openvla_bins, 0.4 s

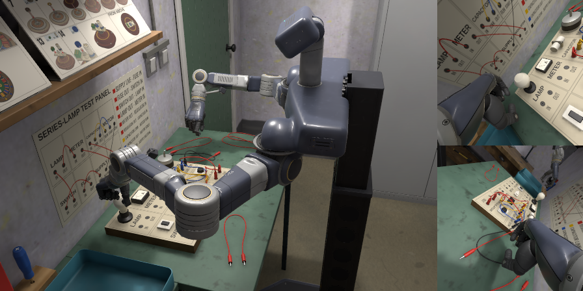R -79 -50 1618, 5 87 49, -24 49 -84, 10, tips 17 29 107, 17 65 108, 6 43 75, -10 40 67, -21 39 59. L -301 176 1160, 5 87 49, 73 30 -61, 10, tips 18 -29 106, 18 -65 108, 6 -43 74, -10 -41 66, -22 -39 59. Base. Camera 874, -5 -87 -50

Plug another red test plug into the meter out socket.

143 139 136 123 61 90 28 128 128 128 128 128 128 128 128 128 128 128 128 128 128 128 128 128 128 128 128 128 26 128 128 128 128 128 128 128 128 128 128 128 128 128 128 128 128 128 128
